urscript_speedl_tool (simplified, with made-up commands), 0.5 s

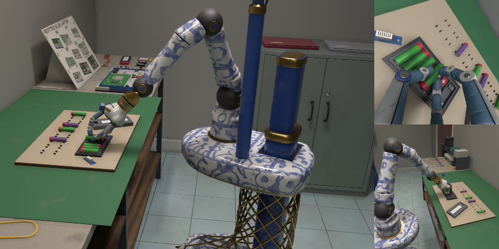R -306 658 1486, -68 72 -13, -31 -12 94, 15, tips 0 -16 146, 11 7 145, -15 9 147. Base. Camera 712, 2 37 93, 100 -5 0

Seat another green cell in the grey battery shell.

speedl(in_tool([-0.010, -0.002, 0.010, -0.02, 0.01, 0.00]), a=5)
rq_move(216)
set_thumb([0.000, -0.014, 0.003])
set_index([0.007, 0.006, 0.003])
set_middle([-0.010, 0.011, 0.005])
set_base([0.000, 0.000, 0.000])
